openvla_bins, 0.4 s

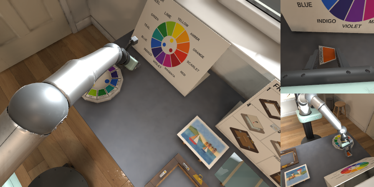R -31 -153 857, 33 -4 94, 75 62 -24, 42. Camera 771, 3 -42 -91

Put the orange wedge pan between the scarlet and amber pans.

66 136 109 133 110 101 75
